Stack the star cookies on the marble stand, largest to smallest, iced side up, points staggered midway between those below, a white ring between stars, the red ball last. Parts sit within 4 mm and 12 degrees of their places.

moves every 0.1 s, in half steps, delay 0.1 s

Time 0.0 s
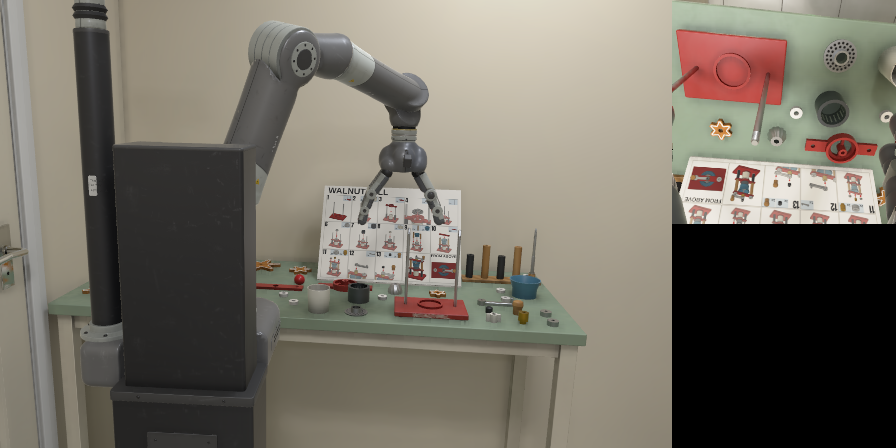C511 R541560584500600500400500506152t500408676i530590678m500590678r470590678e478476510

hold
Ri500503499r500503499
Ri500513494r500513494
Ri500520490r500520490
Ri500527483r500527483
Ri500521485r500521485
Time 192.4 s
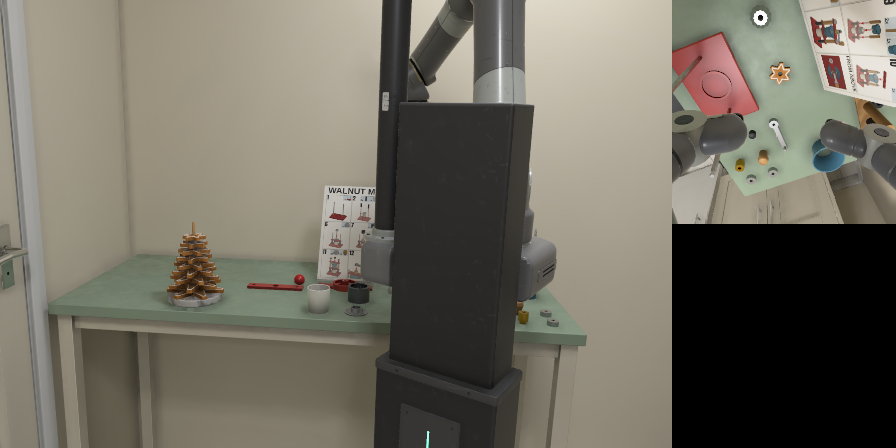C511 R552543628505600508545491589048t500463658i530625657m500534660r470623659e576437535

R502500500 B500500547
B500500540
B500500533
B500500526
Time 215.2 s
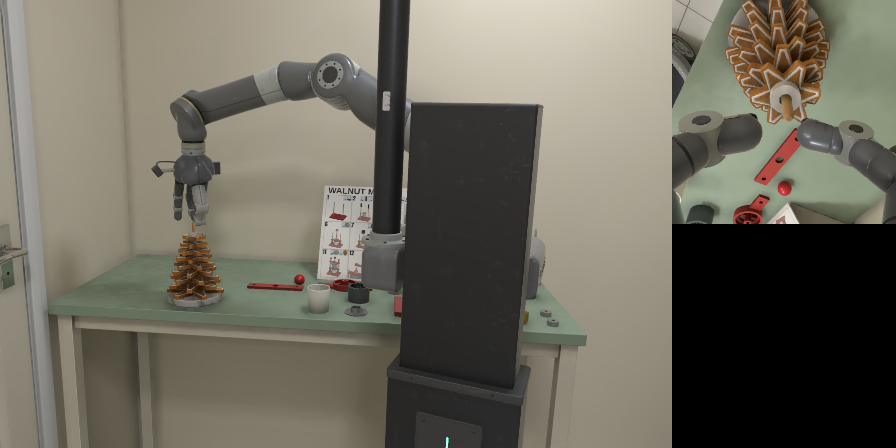C511 R414570607500600508459493591025t500472659i530597675m500521660r470597675e504482564

R597488503500534500500i500515490r500516489
R602500503500536500500i500511492r500512491
R602510505500536500500i500509493r500507494
R603516507500534500500t500500499i500506495
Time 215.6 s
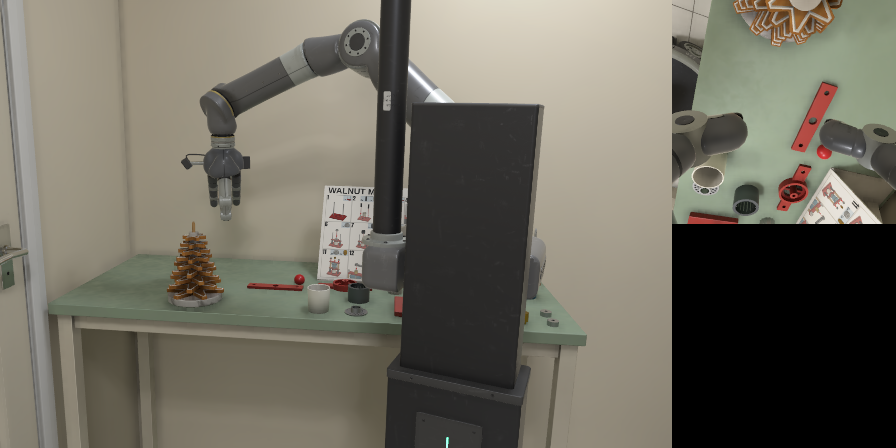C511 R435567608501600508484492598047t500463658i530618662m500534660r470621661e519465562

R603520507498536500500r500503497
R601520508498536499500i500502498
R599524510500536498500
R599526510500536500500r500505496
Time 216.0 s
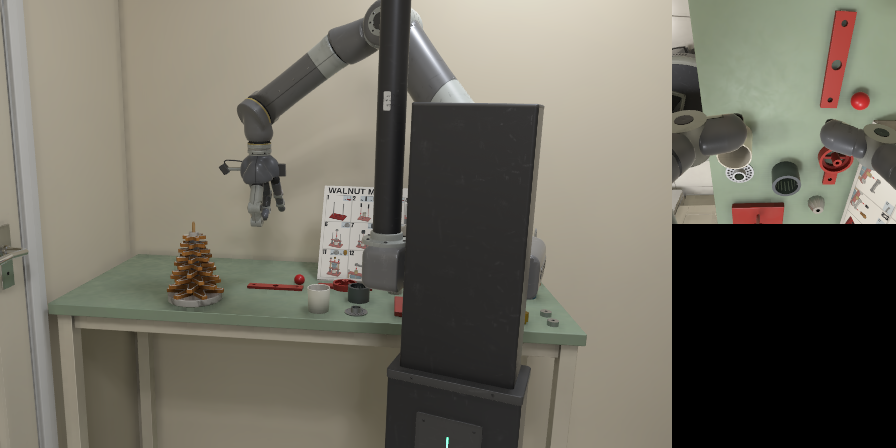C511 R458571609502600508511492599048t500463658i530624657m500535660r470621660e531455559

R599526510500536500500
R600528512501536498500r500502498
R598530513500534498500
R598530515500534500500
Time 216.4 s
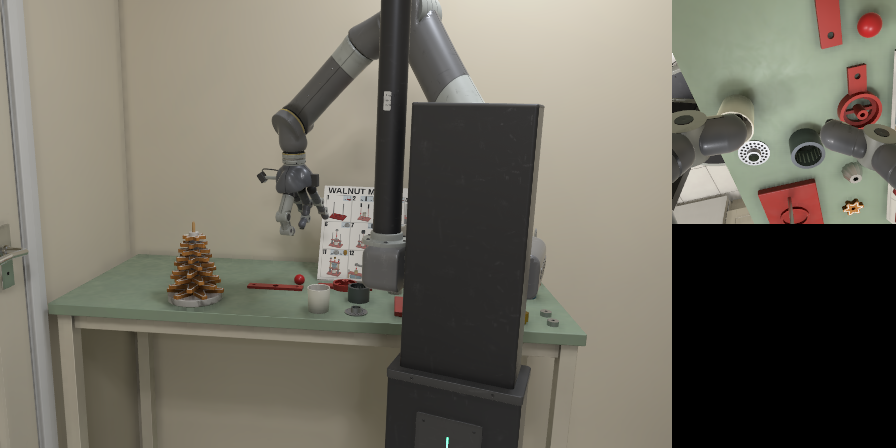C511 R480577612504600507539492592048t500463658i530624657m500535660r470625657e539450557

R600530514502536500500
R600530512502536500500
R598530513500536500500
R596532513500536498500
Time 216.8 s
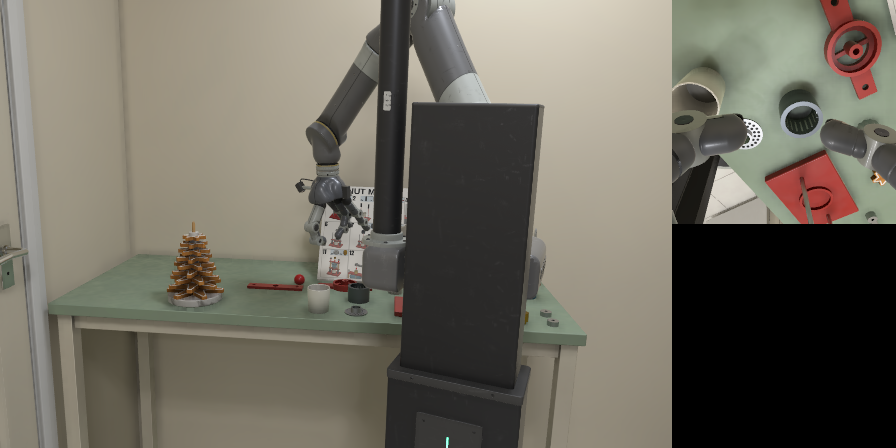C511 R502584615506600507562491578048t500463658i530624657m500535660r470624657e545447556

R598532515501536498500
R598532515502536500500
R598532515500536500500
R598534515500536498500
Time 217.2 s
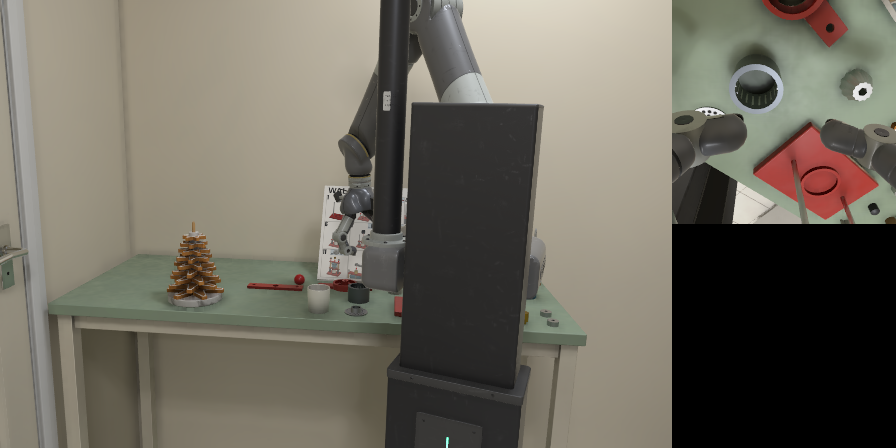C511 R524591618508600505581491557048t500463658i530624657m500535660r470624657e550447559

R597536515501536498500
R597536515502536500500e525512533
R597536517502534500500e528514536
R597540515502534500500
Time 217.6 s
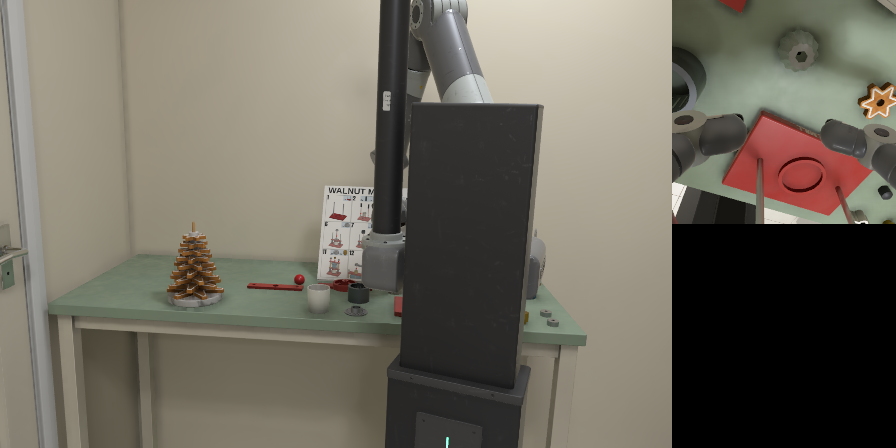C511 R545599621509600502594491532048t500463658i530624657m500535660r470624657e555449565

R590542515501536498500
R584544514501534498500
R569546512502528500500
R554546509500522500500
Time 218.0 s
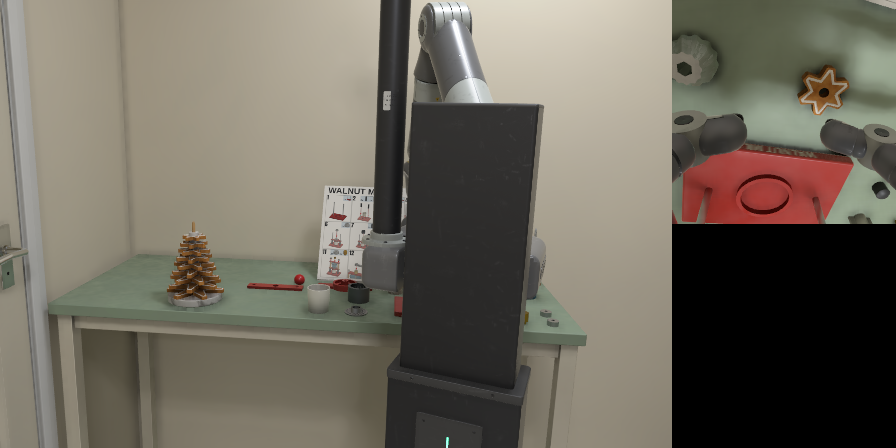C511 R565609625510599500599490506048t500463658i530624657m500535660r470624657e560455574

R532538506500514500500
R513528503
R504516499
hold
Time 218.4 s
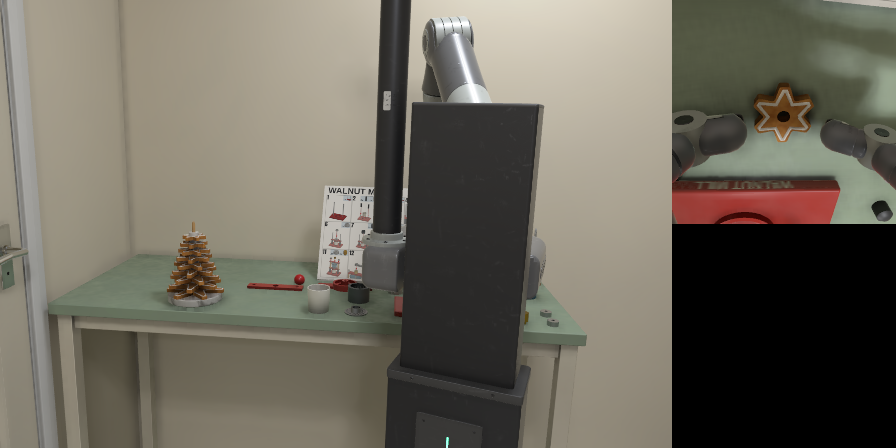C511 R573617626510600499599490494048t500463658i530624657m500535660r470624657e562460582

hold
hold
R500506500
R500512500
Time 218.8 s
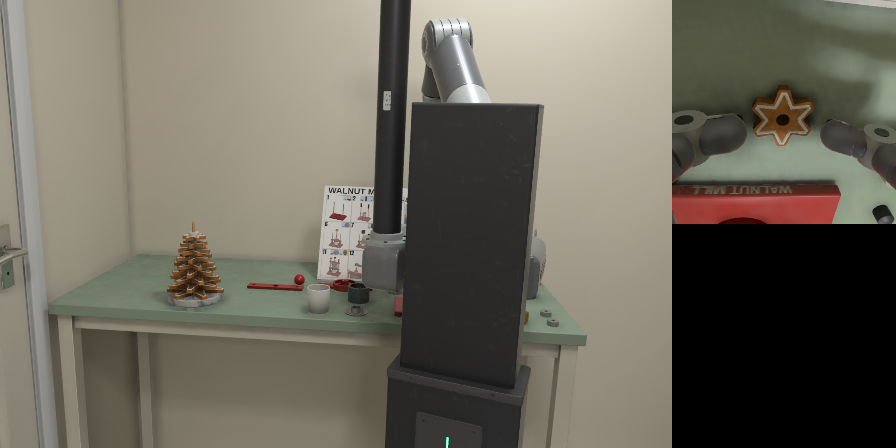C511 R574618626510600499599490495048t500463658i530624657m500535660r470624657e562461582

R500514500
R500510500
R500506500
hold
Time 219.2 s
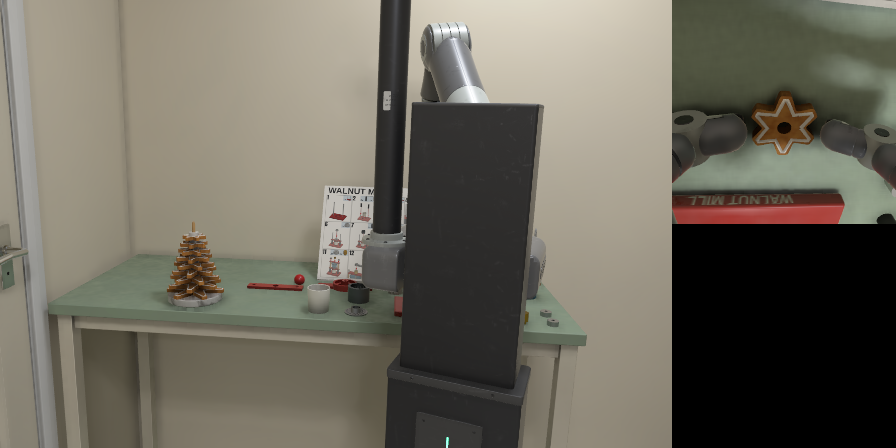C511 R574621626510600499599490495048t500463658i530624657m500535660r470624657e562462584

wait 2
Rt500508500m500492500
Rt500511500m500488500
Rm500488500
Rt500501500i500500501m500499499
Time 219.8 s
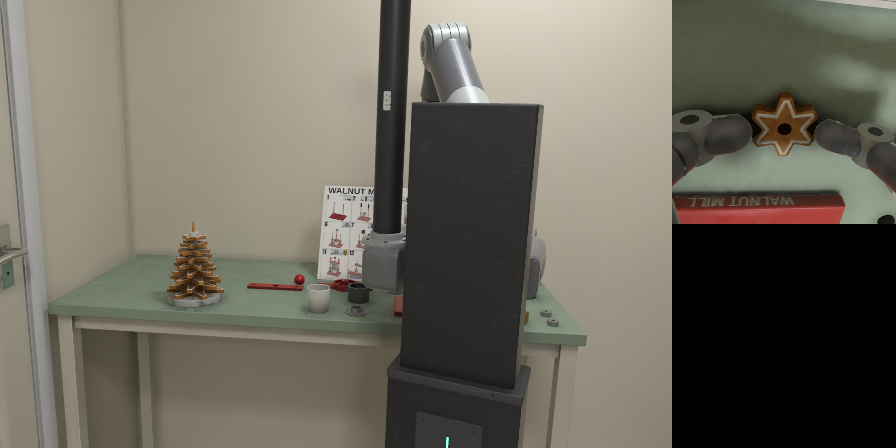C511 R574621626510600499599490495036t500469658i530624657m500528660r470624657e562463585

Rt500502499i500497503m500496497r500496503
Rt500504498i500493506m500494496r500493506
R500492498t500503498i500493506m500495497r500492506
R498478499t500504499i500492506m500494498r500492506
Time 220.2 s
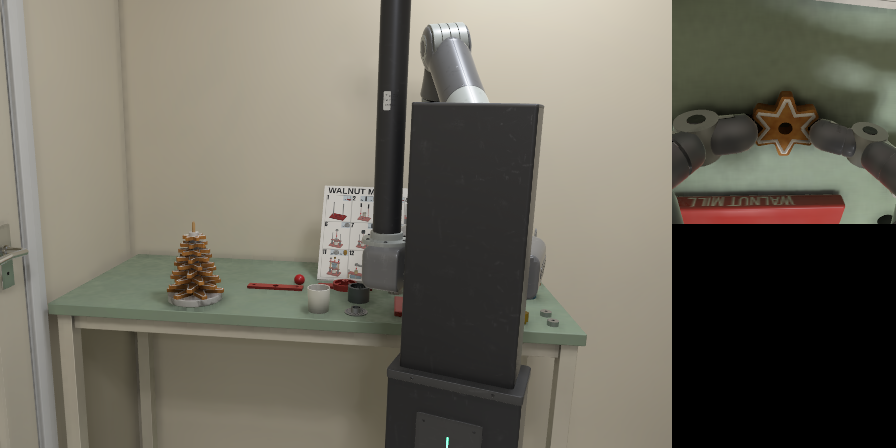C511 R574621626510600499599490495033t500470658i530622660m500527660r470621660e562463584

R485462498501494498500t500504498i500492506r500492506
R468446496500486498500i500492506r500492505
R447440493500476500500i500492505r500492505
R430442491500468500500i500492505m500493497r500492505
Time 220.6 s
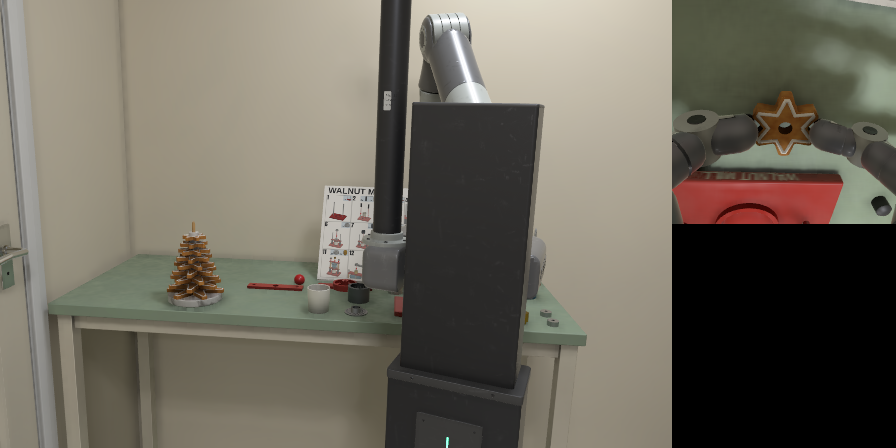C511 R570613625511599500599489500033t500471658i530612667m500527660r470611667e560457578

R419450487498464500500i500492505r500492505
R410458487498464500500i500492505r500492505
R409464490500464500500i500493504r500492504
R408466488500464500500
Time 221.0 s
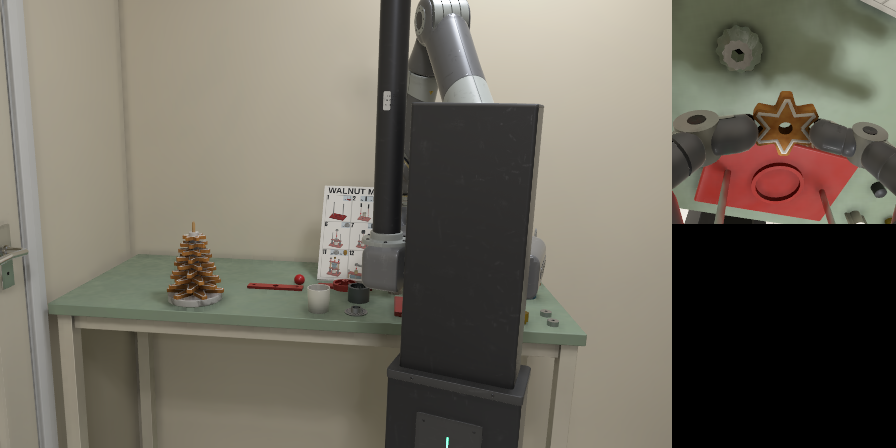C511 R553601623510599503596490526033t500471658i530602673m500527660r470601673e556450567

R408468488498464500500
R406472488498464500500
R406472488500464500500
R406472488500464500500
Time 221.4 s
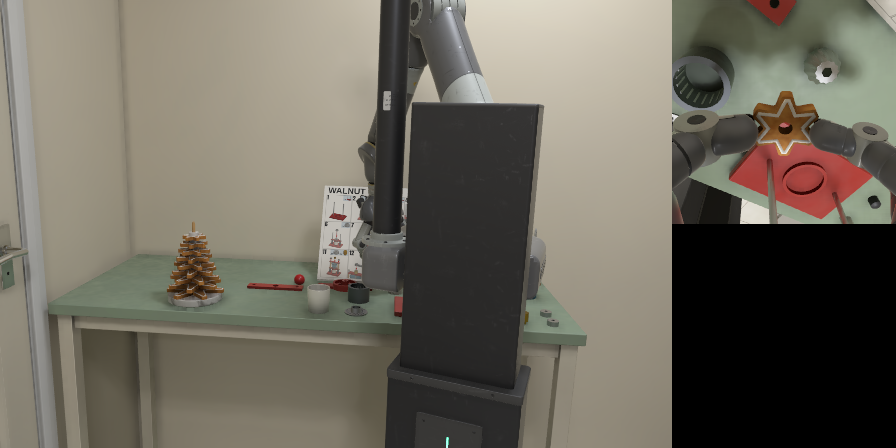C511 R532594620509599505585490551033t500471658i530598675m500527660r470596676e551448561

R406472488499464502500
R408474488499464502500
R406472488500464500500
R406470488500464500500
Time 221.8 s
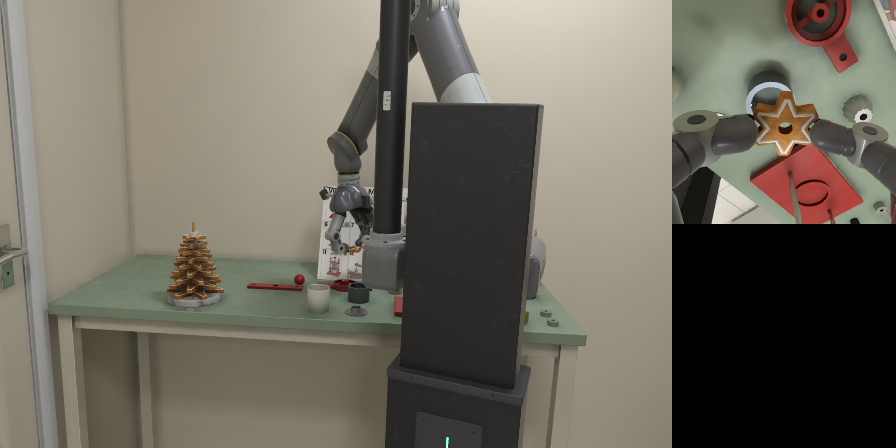C511 R511588618507599507567490573033t500471658i530598675m500527660r470596676e547448558

R406470488498464500500
R409470490498464500500i500499500r500499500
R407470490500464502500
R406470488500462502500e482514511
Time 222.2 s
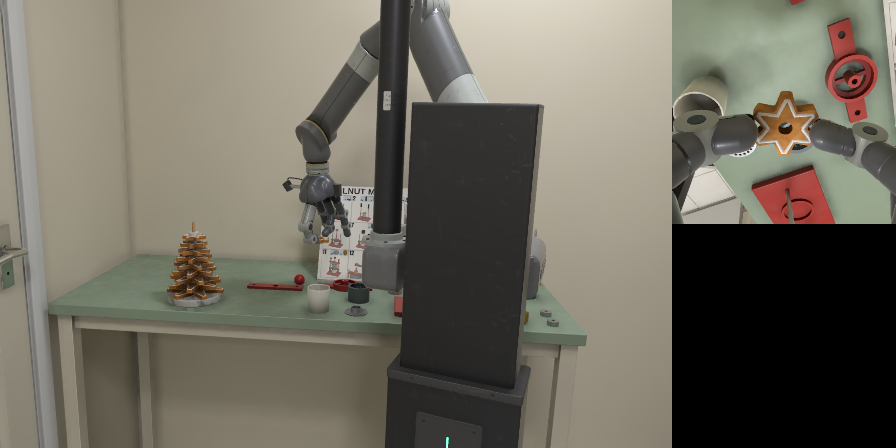C511 R490581615505600508544490589033t500471658i530598675m500527660r470595676e542449557

R408468488498464500500i500498501
R409468492498464500500
R407470490500464502500
R407470490500464502500
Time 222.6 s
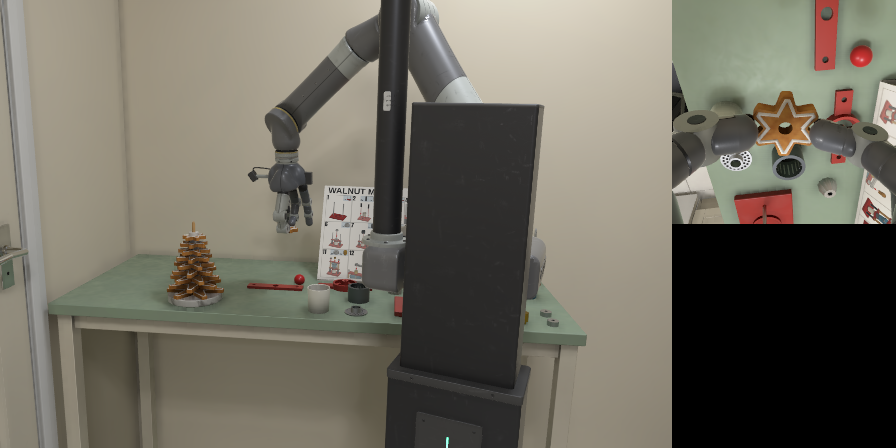C511 R469574613502600509517491598033t500471658i530596676m500527660r470595676e537453560

R406470488500464500500
R409472490500464500500
R407474490500464500500
R405476491500464502500
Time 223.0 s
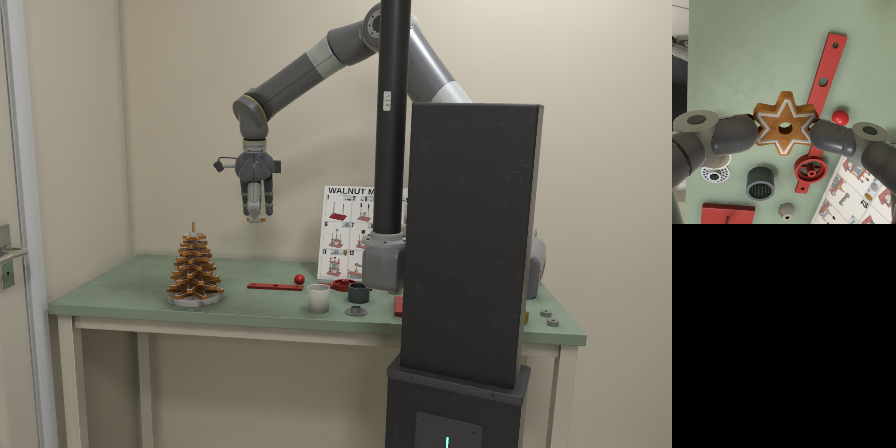C511 R448568611500600509489491599033t500471658i530595676m500527660r470595676e528459562

R404482489500464502500
R404490489500464500500
R411498489500466500500
R422506493500472502500
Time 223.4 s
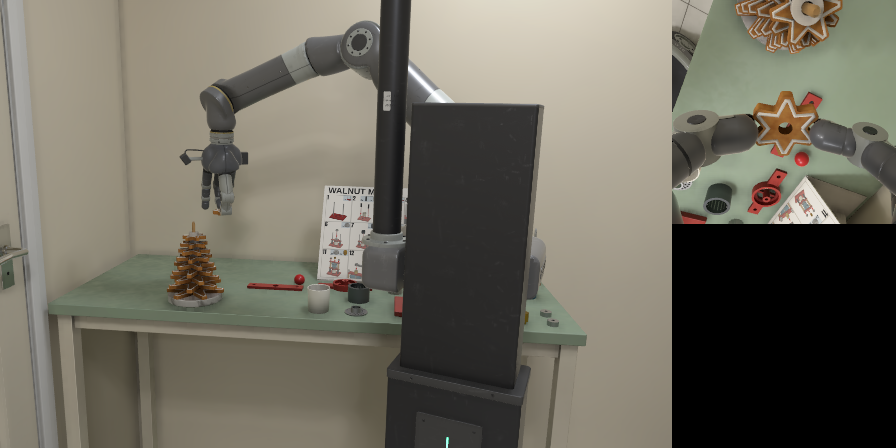C511 R427564608498600508462491592033t500471658i530595676m500527660r470595676e516470564

R439508495500480502500
R458508496
R474508496
hold
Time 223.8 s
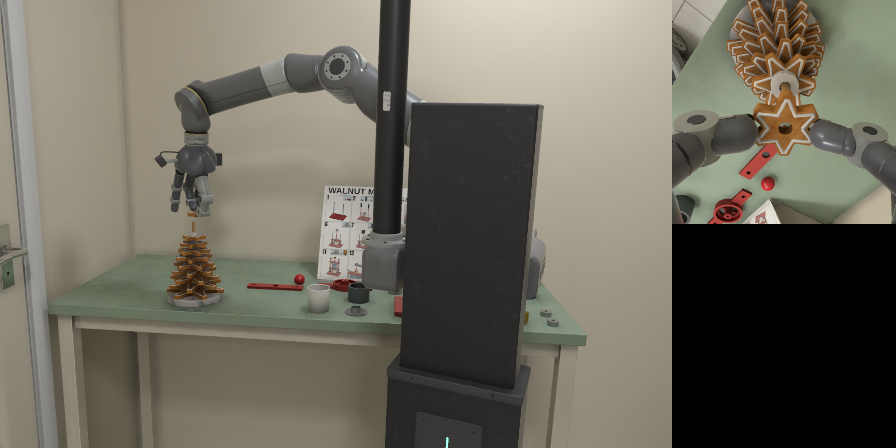C511 R413565607496600507448492585033t500471658i530595676m500527660r470595676e506481565

hold
hold
hold
R500508500498500500500
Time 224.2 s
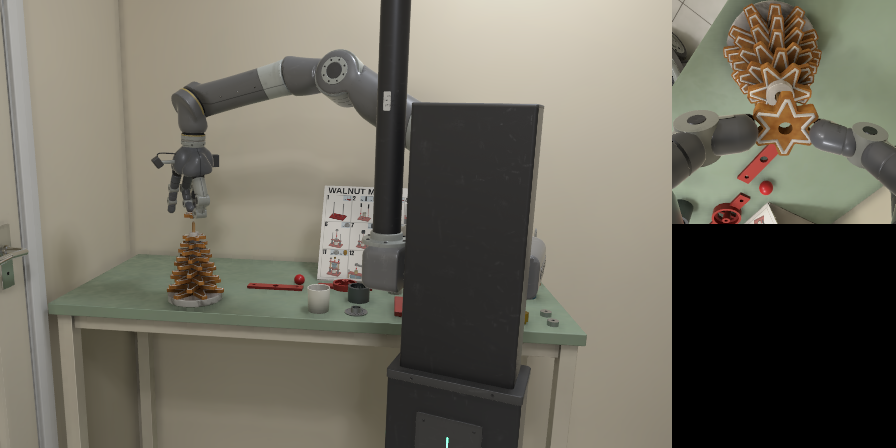C511 R411566607496600508448491585033t500471658i530595676m500527660r470595676e505482565

R500516500496500499500
R500520500
R500520500
R500522500
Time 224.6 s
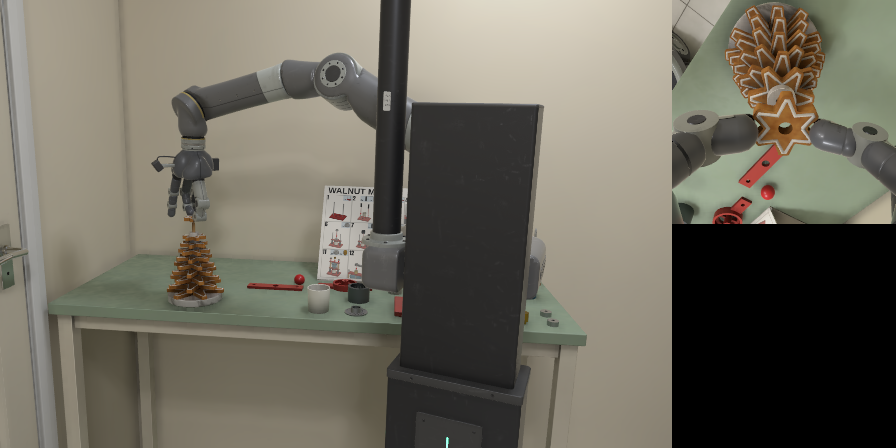C511 R411569607496600506448493585033t500471658i530595676m500527660r470595676e504484565

R500524500
R500526500
R502522500
R502512500
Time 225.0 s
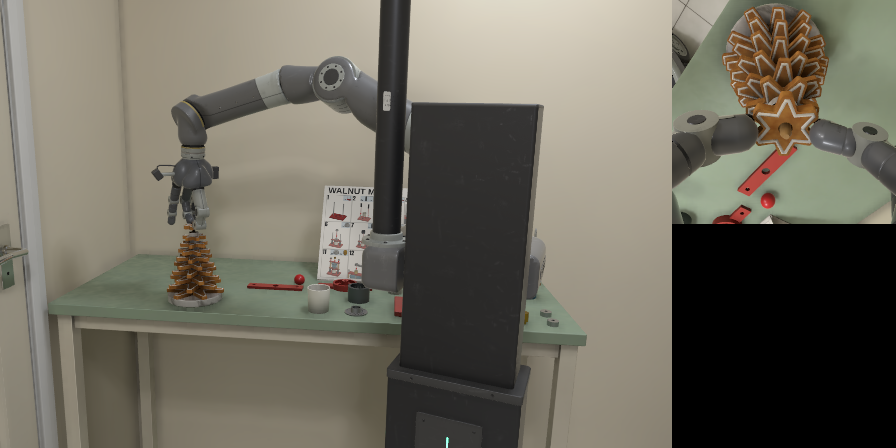C511 R411574607496600506448493585033t500471658i530595676m500527660r470595676e503486566

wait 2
R500498500t500502499m500497499
Rt500501500m500499500
Rt500498500m500502500
R502496500t500497500m500503500
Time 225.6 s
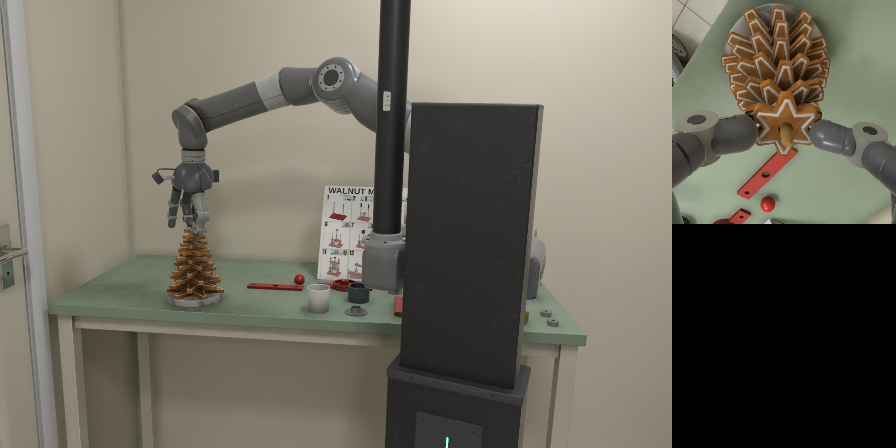C511 R411576607496600506448493585033t500471658i530595676m500527660r470595676e503486566

R502486501t500495500m500505500
R505472505500498500500t500494500i500514492m500505500r500514493
R518458516500492502500i500520488m500504500r500517491
R536452528499482502500i500520487r500516490
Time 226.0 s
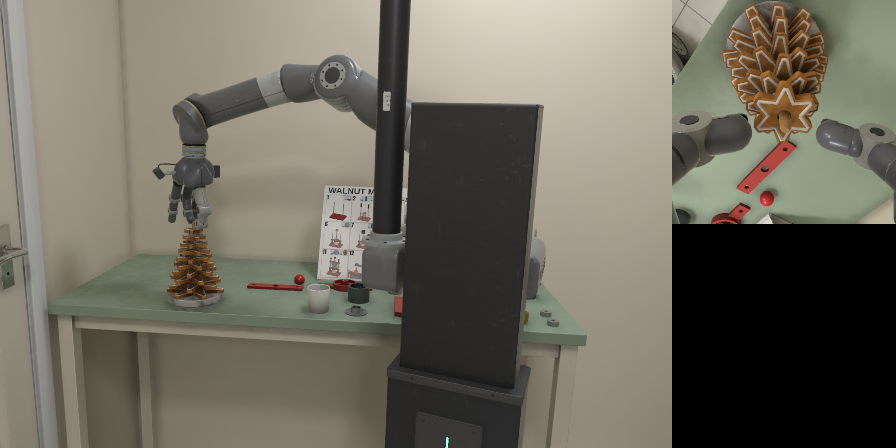C511 R412572608496600506447493584043t500466658i530602673m500532660r470602673e504485566

R555464538499474502500i500515489r500516489
R564482544497468503500i500511492r500512491
R570502542497464503500i500507494r500509493
R572520542497464503500
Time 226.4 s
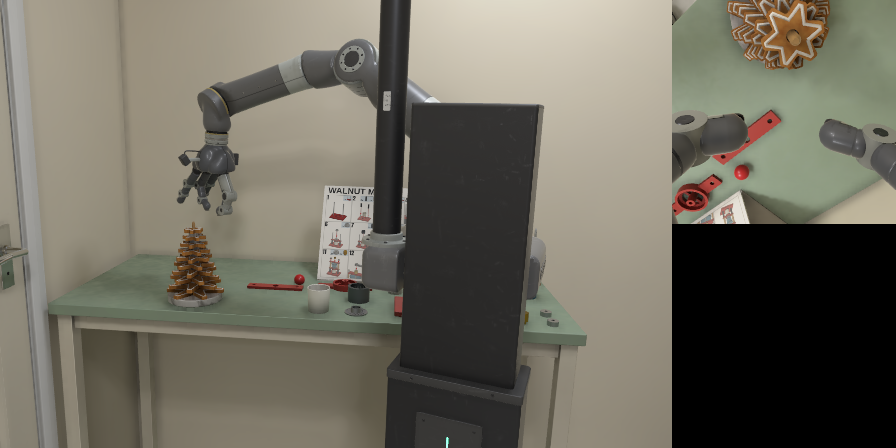C511 R424565616492600504430492571047t500464658i530623659m500534660r470621660e515476571

R572534540497466503500i500500499r500503498
R567542537495466503500i500503497
R564548535495466503500i500503497
R564550534497466503500i500503497r500501499
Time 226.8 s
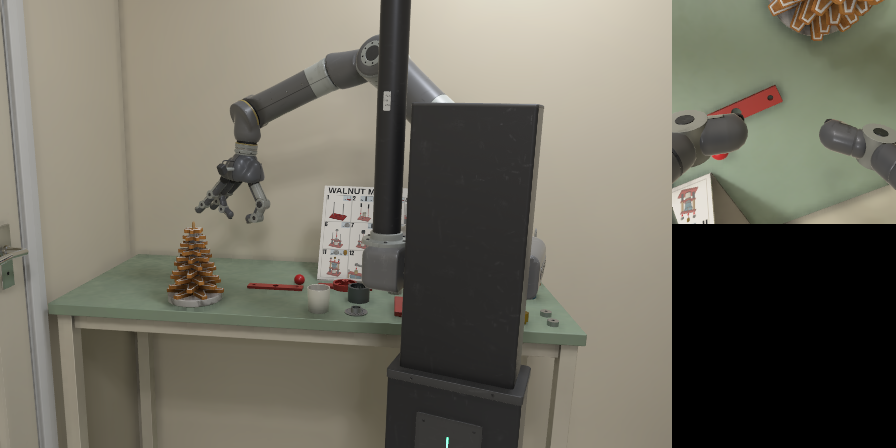C511 R439573625489599498413492549047t500464658i530619662m500534660r470624658e527473579

R562552532497466503500
R562554532494466501500i500503497
R560554534494464501500i500503497
R558558533496464501500
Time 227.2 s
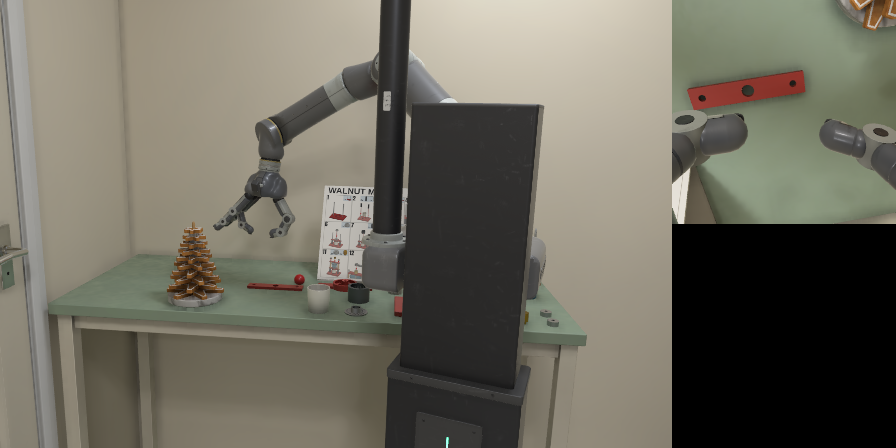C511 R453585632489599492403491524047t500464658i530617664m500534660r470623658e536476587

R555558532496466501500i500505496
R555558532494466501500i500506495
R555560532494466501500i500505496e531546540
R553560530496466501500i500505496e525548535
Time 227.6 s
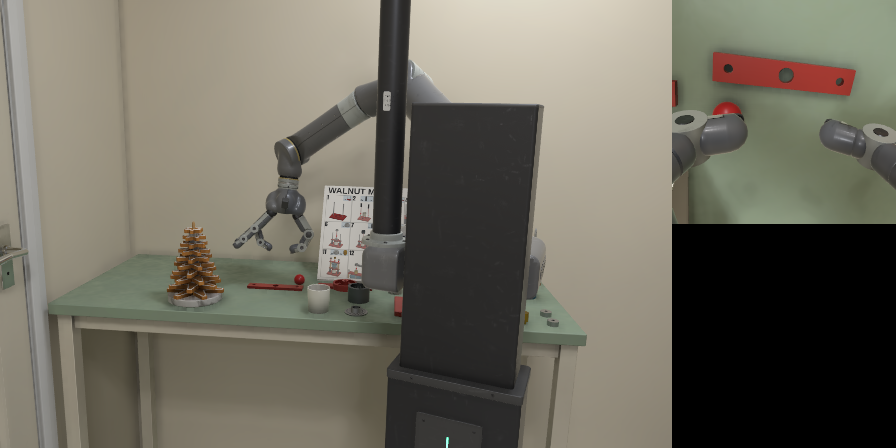C511 R466598639491598485401490497047t500464658i530619662m500534660r470623658e542484596

R548556525496470499500i500505496e515546527
R538552519498474499500i500505496
R527540516500486500500
R519528510500496500500
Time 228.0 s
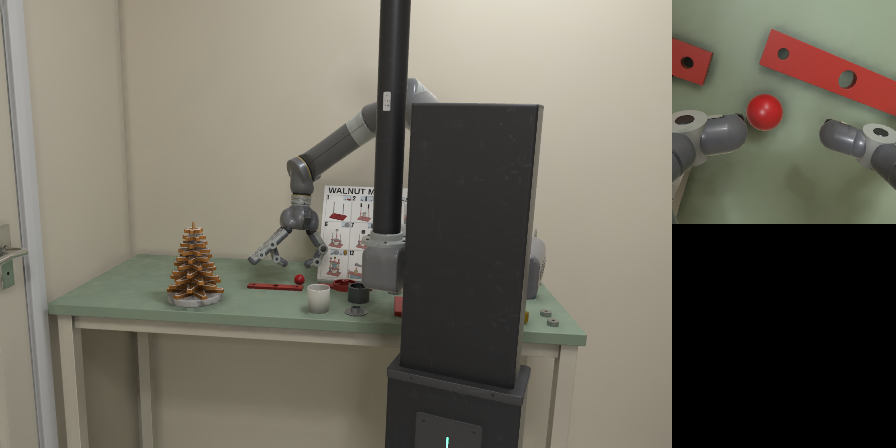C511 R475610644494598481403489476047t500464658i530624658m500534660r470623658e547494603

R509514504
Ri500502498
hold
hold
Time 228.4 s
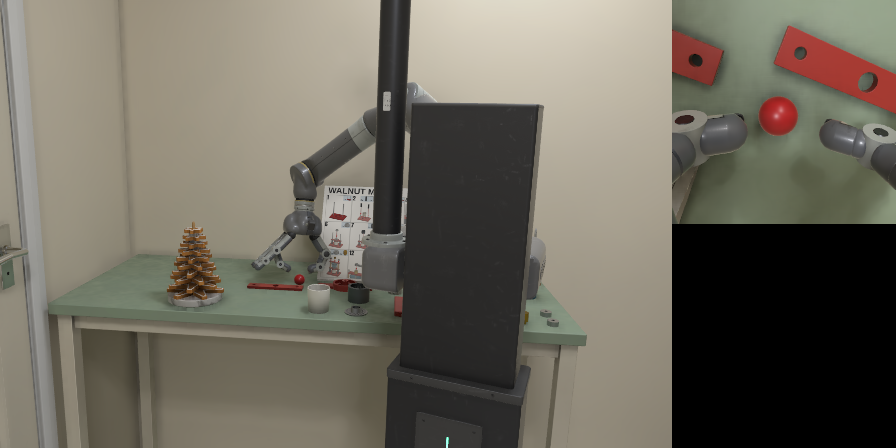C511 R477613645494598481404489475047t500464658i530623659m500534660r470623658e547497604

R500510500i500503497
R500520500
R500526500
R500524500
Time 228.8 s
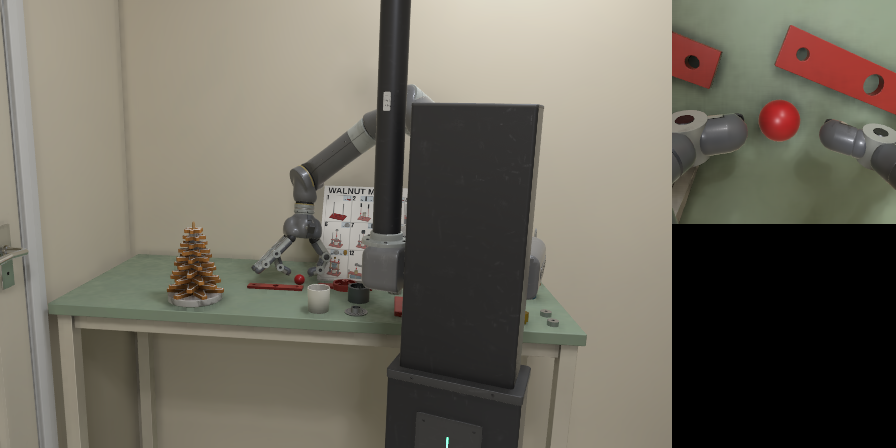C511 R477616645494598481404490476047t500464658i530623659m500534660r470623658e547498604

R502520500
R500516500
R500510500
hold
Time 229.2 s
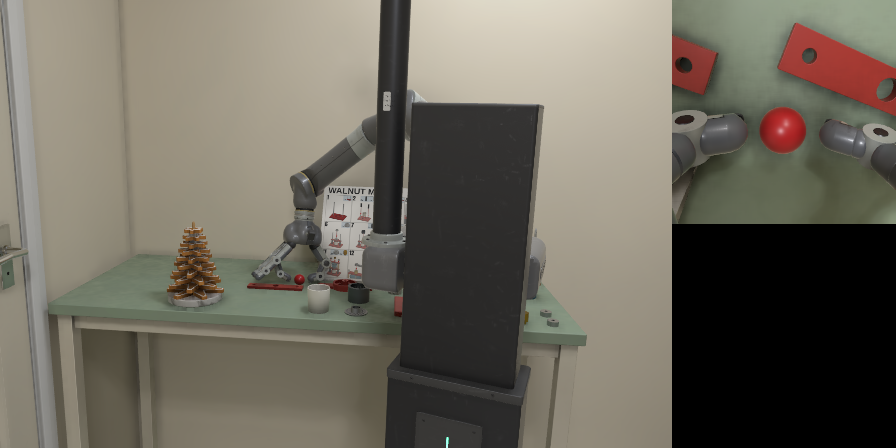C511 R477621645494598481404490476047t500464658i530622659m500534660r470623658e546501605

hold
R500498500
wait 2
Rt500507500i500502498m500491500
Rt500511500m500488500
Rm500488500
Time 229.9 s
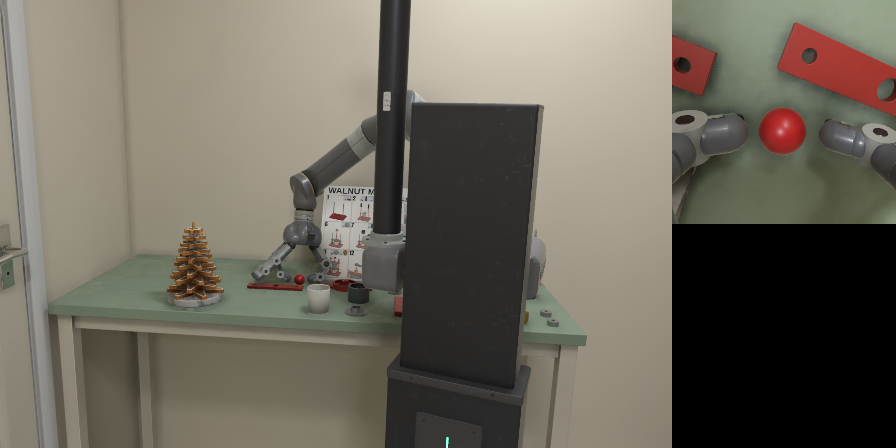C511 R477621645494598481404490476044t500465658i530622659m500532660r470623658e546501605

Rt500505500m500499499
Rt500501499i500502498m500498498r500500499
Rt500501498i500497502m500495497r500496504
R500492498i500493505r500492507
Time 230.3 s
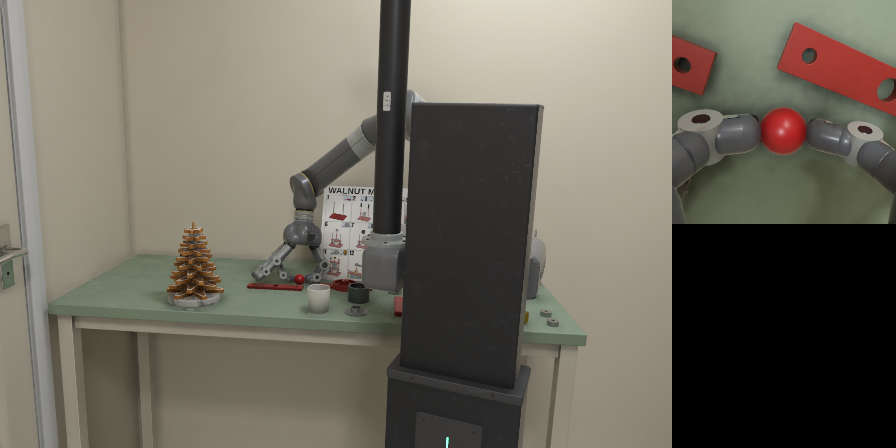C511 R477621645494598481404490476028t500473658i530621660m500524660r470623659e546501605

R498480499t500503499i500493506m500495499r500492506
R490464494500504500500i500496503r500492506
R479450489500508500500i500498501m500496499r500493505
R462442481500516500500t500504499i500498501m500495499r500493505
